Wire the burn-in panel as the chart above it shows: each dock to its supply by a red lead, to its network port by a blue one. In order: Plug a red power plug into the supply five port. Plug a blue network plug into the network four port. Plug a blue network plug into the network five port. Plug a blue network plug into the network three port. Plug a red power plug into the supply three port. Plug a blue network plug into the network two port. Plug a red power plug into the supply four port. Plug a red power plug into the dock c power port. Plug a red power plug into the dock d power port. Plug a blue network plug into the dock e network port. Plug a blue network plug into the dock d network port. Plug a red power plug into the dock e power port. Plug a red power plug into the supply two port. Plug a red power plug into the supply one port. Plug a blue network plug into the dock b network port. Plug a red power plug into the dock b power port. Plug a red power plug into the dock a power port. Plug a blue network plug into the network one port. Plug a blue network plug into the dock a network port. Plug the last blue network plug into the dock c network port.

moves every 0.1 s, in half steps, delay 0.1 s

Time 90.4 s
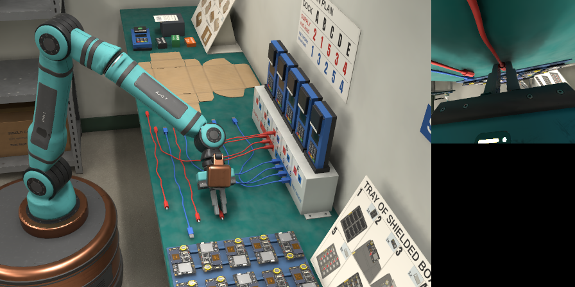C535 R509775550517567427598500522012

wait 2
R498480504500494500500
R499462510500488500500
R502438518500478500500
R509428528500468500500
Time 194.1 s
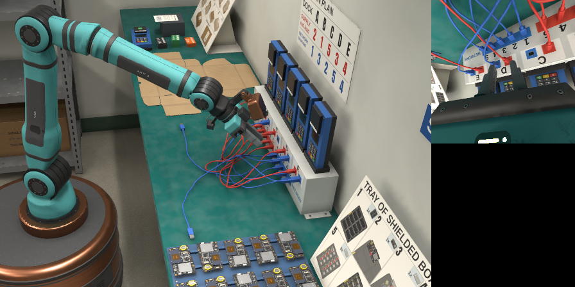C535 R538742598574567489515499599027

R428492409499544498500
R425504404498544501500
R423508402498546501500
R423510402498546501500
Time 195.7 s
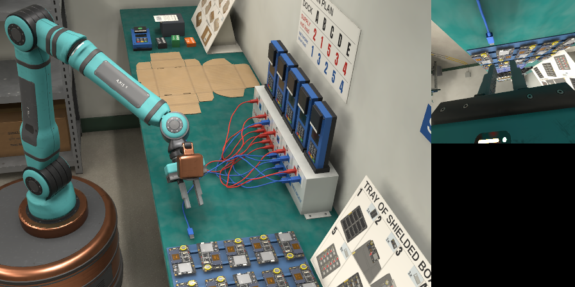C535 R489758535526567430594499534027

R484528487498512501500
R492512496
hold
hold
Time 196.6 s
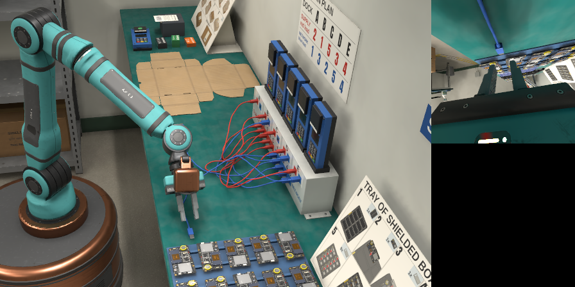C535 R487766531519566428597500525027

R498546494500506500500
R498534497
R497520499
hold
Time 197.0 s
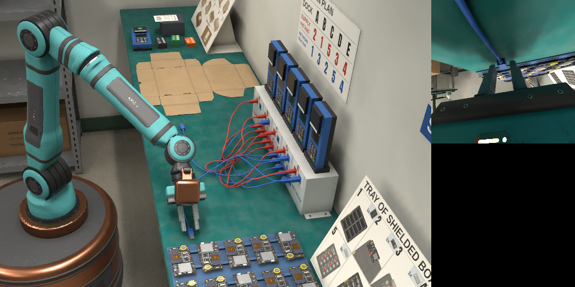C535 R487775530516567427598500522027

hold
hold
R498496501500500500473
hold
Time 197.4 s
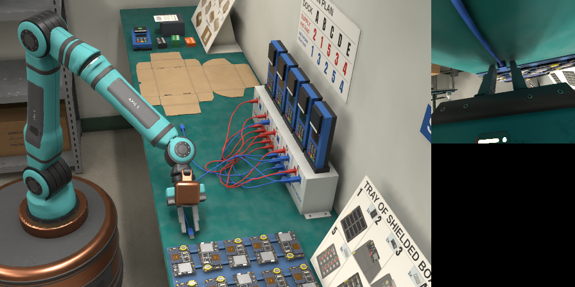C535 R487775530516567427598500522023

hold
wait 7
R496478505500498500500
R496458512500494500500
R501428528500486500500
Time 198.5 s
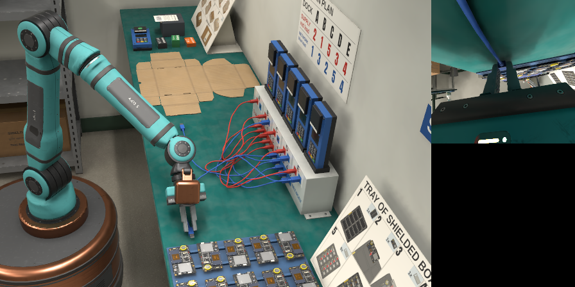C535 R487774530517567427597500523014

R507412543500478500500
R516398561500470500500
R520396573500466500500
R526398583502462499500
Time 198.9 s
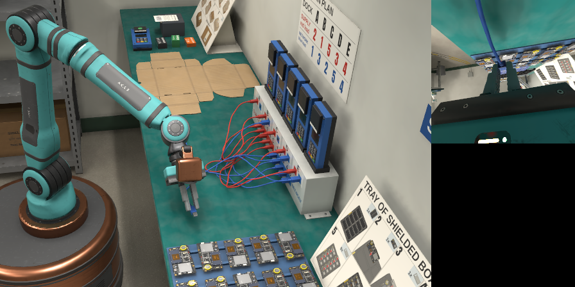C535 R489758539527567430593501536014

R528406589501460497500
R534422602501460497500
R536442613500460500500
R541466624500460500500
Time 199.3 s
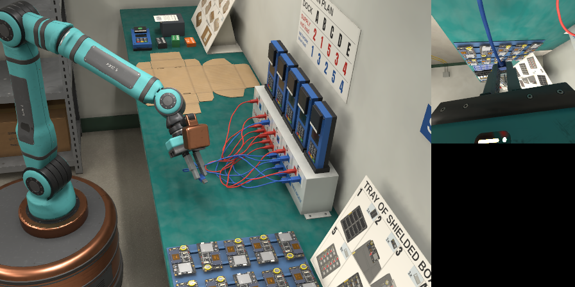C535 R495742556543566439582500558014

R541484628502460499500
R541496631502462499500
R541498631502462499500
R541500631502462499500
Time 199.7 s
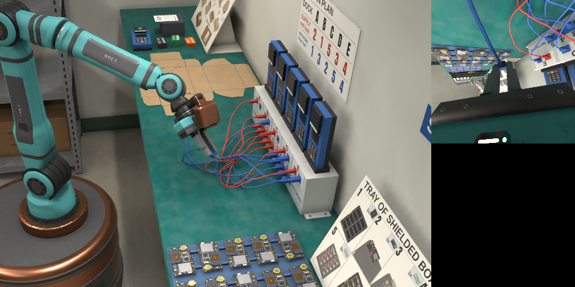C535 R503739579556566451565501576014

R541500631502460499500
R541500631503460501500
R542500633503462501500
R542500633502462499500
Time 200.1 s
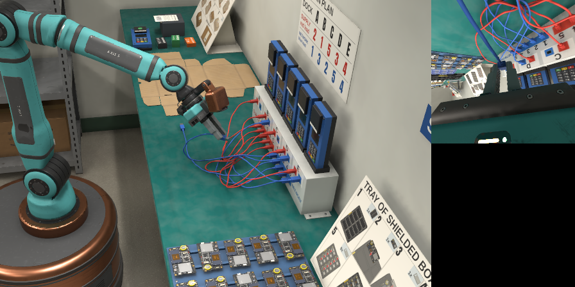C535 R510739602566567466545501589014

R542500633502462499500
R542500633502460499500
R542500633503462501500
R542502633503462501500
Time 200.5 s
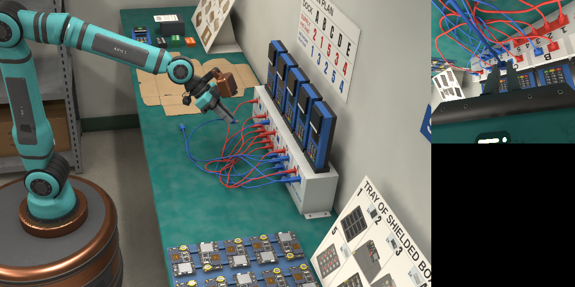C535 R518739626572567482523501597014

R539502632502462499500
R538510631502462499500
R539522628500462500500
R541536614501466502500
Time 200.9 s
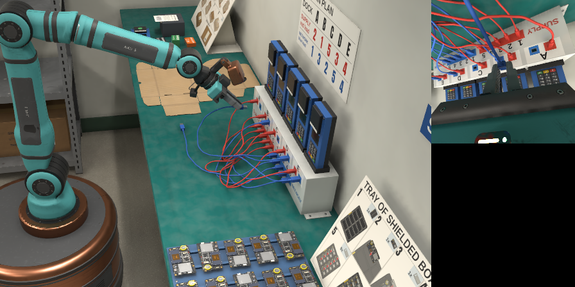C535 R526740650575567500500501600014

R542548597503468501500
R539548563502476499500
R531542532502482499500
R517526511
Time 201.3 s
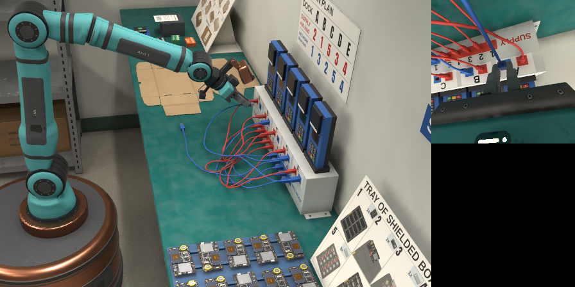C535 R534748666573567513482501598014

R507512503
hold
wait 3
R499498498
hold
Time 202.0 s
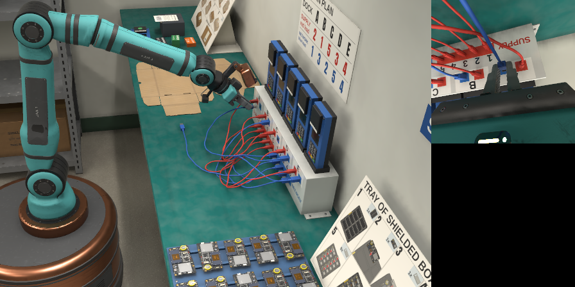C535 R535751667573567516479500598014

R499498498
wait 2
R504500499
R510500501
R518500502
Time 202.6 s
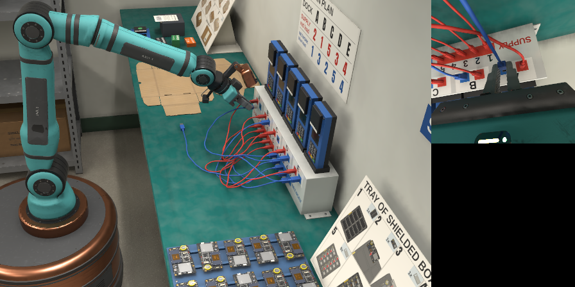C535 R536751666573567515479500598014

R519498504
R520498506
R520496506
R520498506
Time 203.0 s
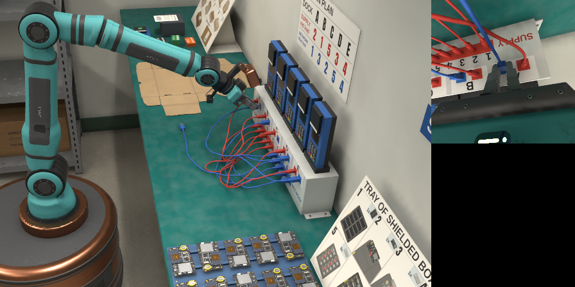C535 R540751667573567515479500598014

R523498506
R518498505
R514498503
hold
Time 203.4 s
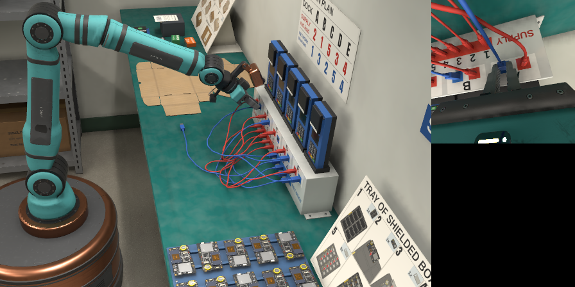C535 R542751668572568515479500598014

hold
R506498501
R503498501
R498498501
R497498499
R496498501
hold
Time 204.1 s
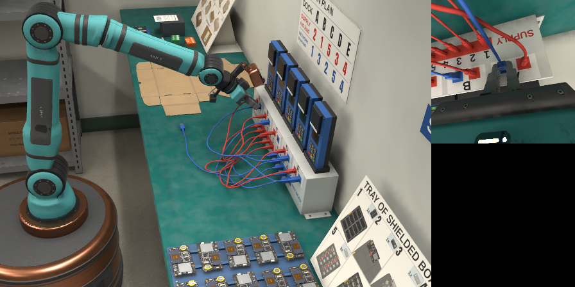C535 R542751668573567515479500598014

hold
R497498499500498500510
R497498499500498500507
hold
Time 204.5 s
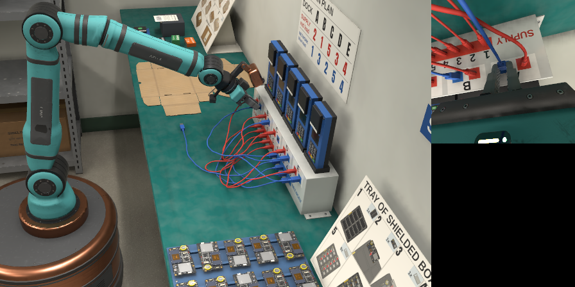C535 R542751668573567516479500598023

hold
R493488500
R486472497
R471460495500492500506
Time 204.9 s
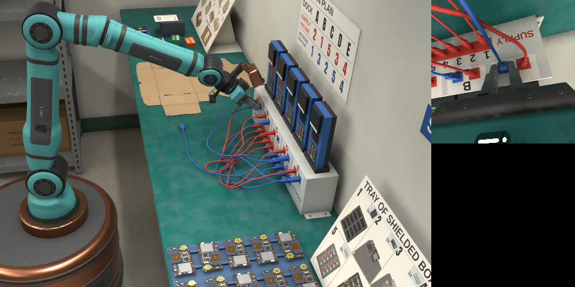C535 R542751668573567516479500598021

R453456495500478500500
R439462495500466500500
R434468498500458500500
R432476499500456500500
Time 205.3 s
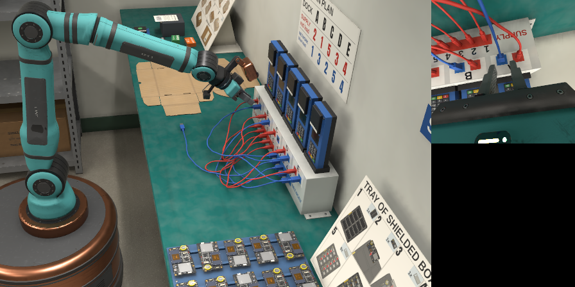C535 R534744667570567524468500595027

R431480500500454500500
R430486498500452500500
R430492498500452500500
R430500498501452502500
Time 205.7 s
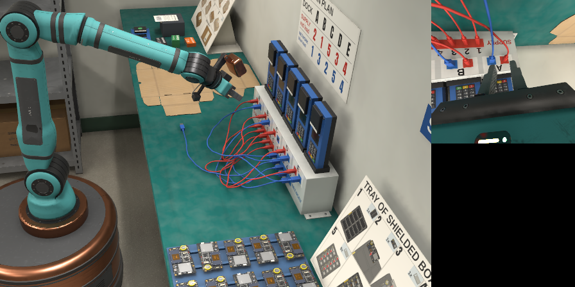C535 R522741666561567542443501582027

R427506498501454502500
R427512498501454502500
R427512498501454502500
R426514496501452502500
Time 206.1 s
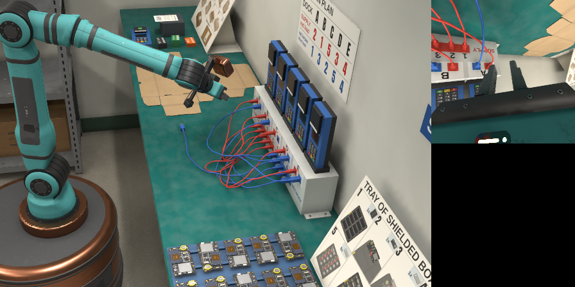C535 R509741666546567558421501562027

R426512496501452502500
R426514496498452501500
R428516497498454501500
R434524498499454503500
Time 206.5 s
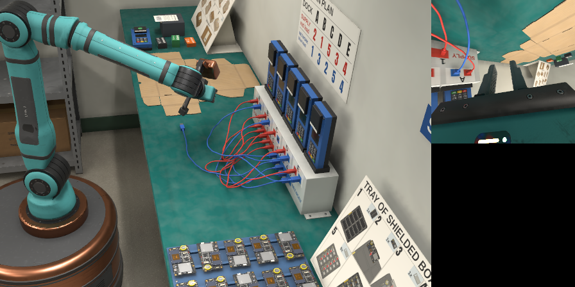C535 R496744665528566570407501536027

R440534496499456503500
R446544497499458503500
R450552497499460503500
R455556496499460503500
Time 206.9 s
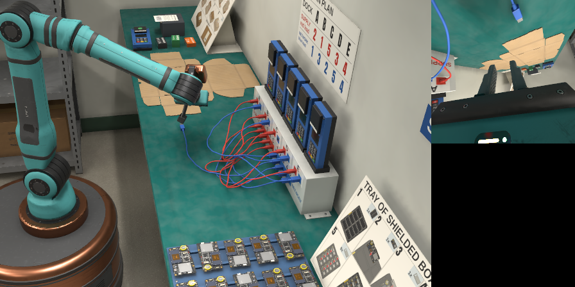C535 R485750665508566574400501509027

R457558497499462503500
R463554498499466503500
R470544498498472501500
R480526499498480501500
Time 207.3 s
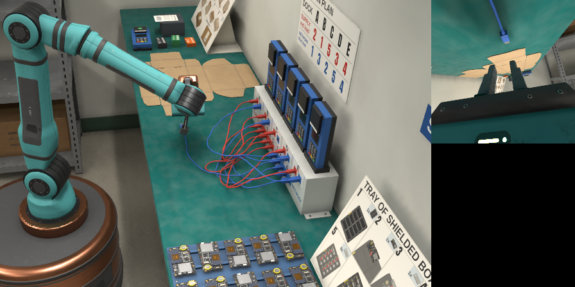C535 R477760665490566574401500486027

R487512499
hold
R496500501500500500500
R498498501
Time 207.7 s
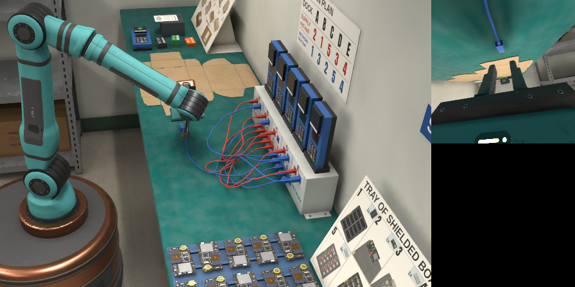C535 R475764664483567573403500477027

hold
R498504504
R497516507
R496532512
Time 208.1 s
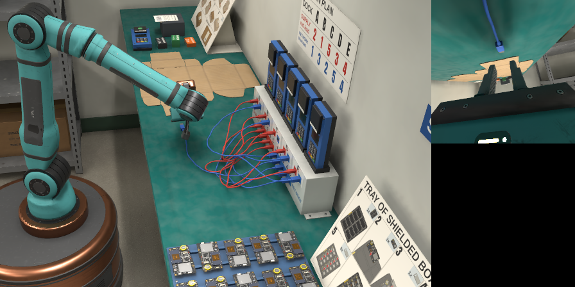C535 R475764665483567573403500477027

R495544515
R495548515
R495542511
R496530505
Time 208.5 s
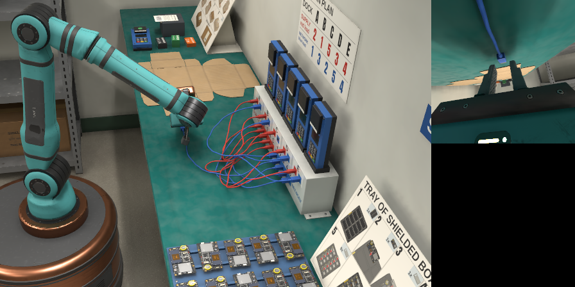C535 R474772667483567573403500477027

hold
hold
hold
R498498501500500500473
hold
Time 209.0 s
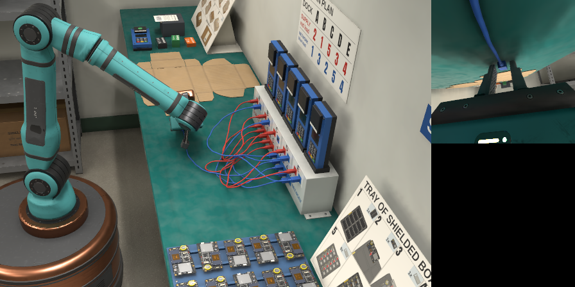C535 R474775667483567573403500477027

hold
hold
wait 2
R501482497500504500500
R502462492500510500500
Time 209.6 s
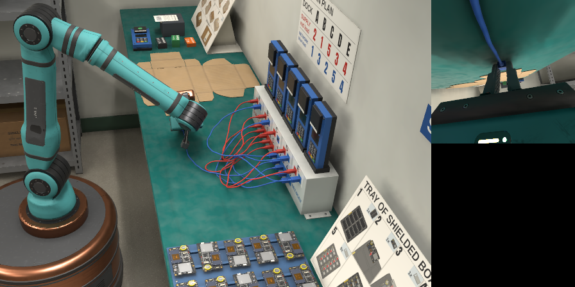C535 R474775667483566573403500478014

R512434482499520498500
R522418476499530498500
R536412467500536500500
R545416463500542500500
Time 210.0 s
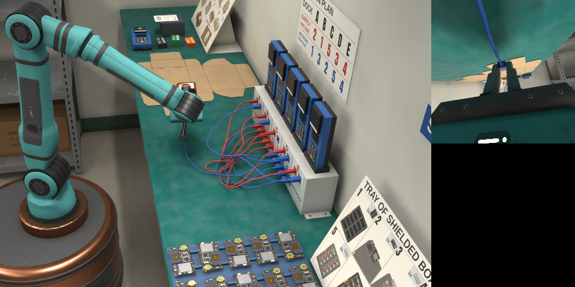C535 R477764664493567574400500491014

R551418461502544499500
R551420461501544497500
R556424461501544497500
R558432457499544498500
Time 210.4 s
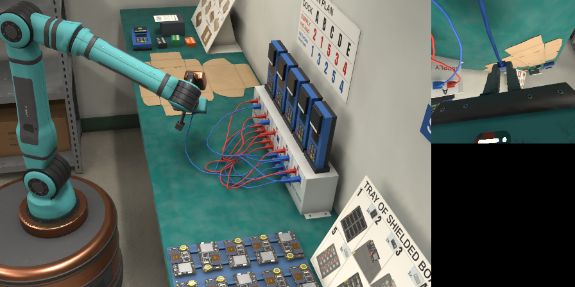C535 R487749657513566574402500518014

R563448454500544500500
R569462448500546500500
R575480443500546500500
R580490440499546498500
